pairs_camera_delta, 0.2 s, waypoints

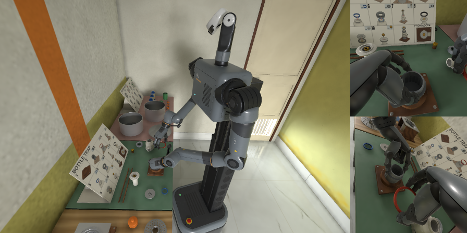R -100 205 1161, -4 85 53, -67 37 -64, 62, tips 17 7 124, 27 86 125, 6 86 124, -13 42 59. L -132 319 1085, -6 37 93, 98 -13 11, 31, tips 16 -15 123, 26 -79 125, 6 -45 64, -14 -43 56. Base. Camera 930, 4 -84 -54

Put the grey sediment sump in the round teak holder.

R: position x=+0 y=+0 z=+0 rotation rx=+0.6 ry=+0.0 rz=-0.5 grip=-15 thumb thumb_x=+0 thumb_y=+6 thumb_z=+0 index index_x=+0 index_y=-2 index_z=+0 middle middle_x=+0 middle_y=-3 middle_z=+0 ring ring_x=+0 ring_y=-1 ring_z=+1 | L: position x=+0 y=+0 z=+0 rotation rx=-0.1 ry=+0.0 rz=+0.0 grip=+4 thumb thumb_x=+0 thumb_y=+3 thumb_z=+0 index index_x=+0 index_y=-3 index_z=+0 middle middle_x=+0 middle_y=+0 middle_z=+0 ring ring_x=+0 ring_y=+1 ring_z=+1 | base forward=+0 left=+0 turn_left=+0.0
